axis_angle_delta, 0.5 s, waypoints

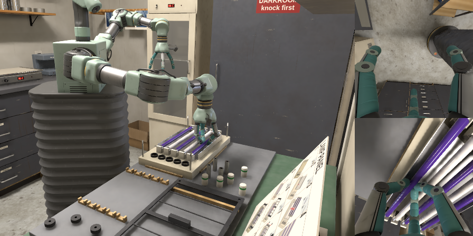R 537 -256 918, 3 -1 -100, -86 51 -3, 8, tips 0 -18 145, 2 7 145, -8 6 142. L 393 377 1141, 0 0 -100, 0 -100 0, 142, tips 0 82 147, 71 -41 147, -71 -41 147. Base. Camera 308 -1301 1359, 10 95 -30, 99 -10 2

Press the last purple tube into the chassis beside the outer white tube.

right position: -0.1 0.0 -1.5; rotation: 0.00 1.00 -0.01 0.3; gripper: 2.5; thumb: 0.0 2.9 -1.8; index: -2.9 -2.3 -3.2; middle: 2.6 -1.7 -2.3
left position: 0.0 0.0 0.0; rotation: 0.99 -0.13 -0.11 0.1
base: 0.0 0.0 0.0
